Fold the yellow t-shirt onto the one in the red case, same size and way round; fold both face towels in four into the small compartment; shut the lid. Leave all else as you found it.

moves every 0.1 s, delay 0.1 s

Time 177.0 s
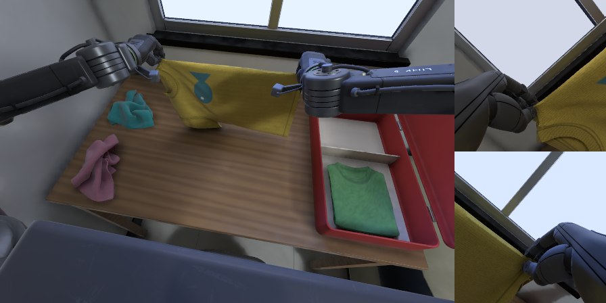C559 R547585359509586549520450584000t513541602i518549606m504547605r489541602l476542592e602533283 L453584376509587549484550415000t514454599i521450606m504454604r490458602l477456592e384558289 E510558

R490528440497496499500e504503497 L490528441499500499500
R489528436495493497500e493483501 L490528436497500500500
R490531441494489495500e491482503 L491531441495500501500
R493533449493487494500e493490503 L492534448494500501500
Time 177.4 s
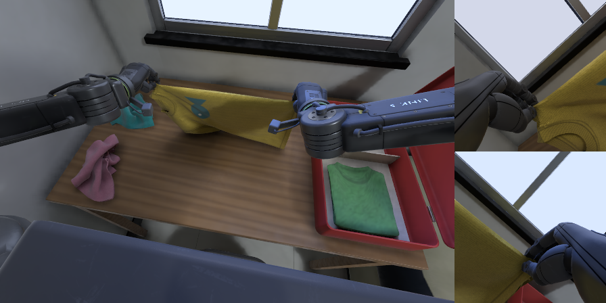C559 R543594340508588547514452587000t513541602i518549606m504547605r489541602l476542592e603534282 L449594358509587548484549414000t514454599i521450606m504454604r490458602l477456592e378556279 E510558

R495532460493488494500e498503503 L494532460494500501500
R497526470494490496500e499506502 L496526470495500500500
R498516482e499505502 L498515482
R499507490498497499500e501503500 L499507491498500500500
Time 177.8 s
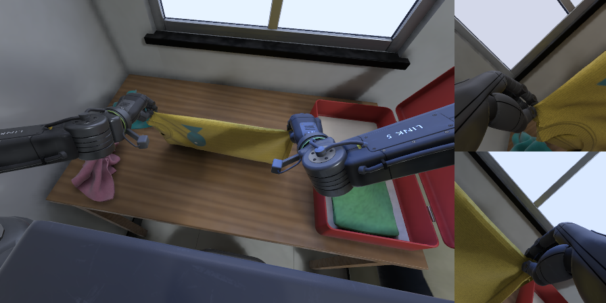C559 R541604327508590542499458591000t513541602i518549606m504546605r489541602l476542592e601532283 L447604345508590543484544411000t514454599i521450606m504454604r490458602l477456592e375554271 E510558

hold
hold
R501500499
hold
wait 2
